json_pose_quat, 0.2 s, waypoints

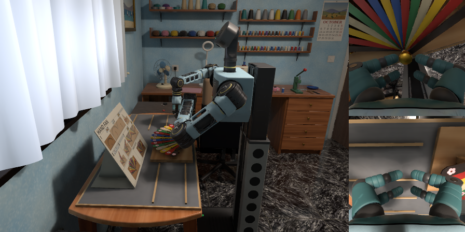R 325 -332 112, 0 0 -100, 0 100 0, 13, tips 19 -15 109, 19 14 109, -19 15 109, -19 -15 109. L 247 -44 79, 0 -1 -100, -35 -94 1, 27, tips 19 21 109, 19 -22 109, -19 -21 109, -19 21 109. Base. Camera 290 1299 662, 3 -95 -32, -100 -3 1
{"right": {"position": [0.325, -0.332, 0.112], "rotation": [0.001, 0.000, -1.000, -0.001], "gripper": 0.013, "thumb": [0.019, -0.015, 0.109], "index": [0.019, 0.014, 0.109], "middle": [-0.019, 0.015, 0.109], "ring": [-0.019, -0.015, 0.109]}, "left": {"position": [0.247, -0.044, 0.079], "rotation": [0.004, 0.984, -0.179, -0.001], "gripper": 0.027, "thumb": [0.019, 0.021, 0.109], "index": [0.019, -0.022, 0.109], "middle": [-0.019, -0.021, 0.109], "ring": [-0.019, 0.021, 0.109]}, "base": [0.000, 0.000, 0.000]}

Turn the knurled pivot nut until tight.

{"right": {"position": [0.324, -0.331, 0.113], "rotation": [0.004, -0.002, -1.000, 0.000], "gripper": 0.012, "thumb": [0.019, -0.014, 0.109], "index": [0.019, 0.015, 0.109], "ring": [-0.019, -0.014, 0.109]}, "left": {"position": [0.246, -0.045, 0.078], "rotation": [0.002, 0.991, -0.131, 0.000], "index": [0.019, -0.021, 0.109]}}
